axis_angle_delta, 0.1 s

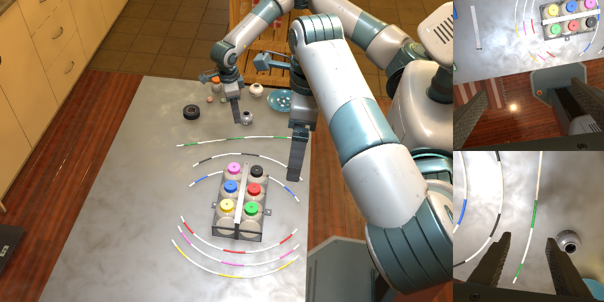R 579 -261 140, -15 -5 -99, 31 -95 0, 53. L 369 245 538, 0 0 -100, 0 -100 0, 128. Camera 392 838 1167, 13 -66 -74, -98 -20 0

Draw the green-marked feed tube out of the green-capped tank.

right position: -0.1 -0.1 0.7; rotation: -0.31 0.95 -0.04 0.3
left position: 0.0 0.0 0.0; rotation: 0.49 -0.87 0.02 0.1
